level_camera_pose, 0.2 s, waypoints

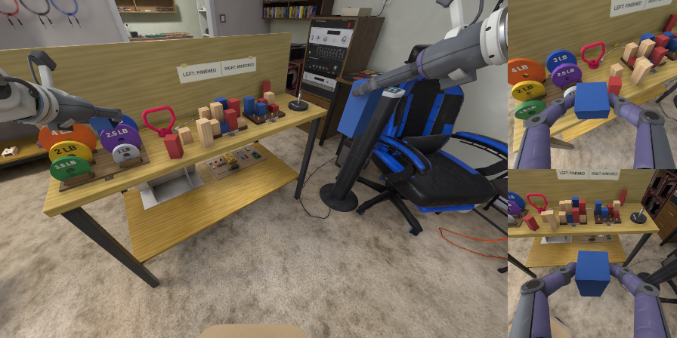R 230 112 368, -38 58 72, 88 0 47, 37, tips 0 -27 146, 0 27 147. L -356 187 390, -16 55 82, 98 0 19, 37, tips 0 27 146, 0 -27 146. Base. Head 0 41. Camera 422, 0 66 75, 100 0 0
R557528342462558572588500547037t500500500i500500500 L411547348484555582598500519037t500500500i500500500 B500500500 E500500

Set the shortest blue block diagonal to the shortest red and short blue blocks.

R557528342462558572588500547022t500509497i500486496 L411547348484555582598500519022t500491497i500513497 B547456510
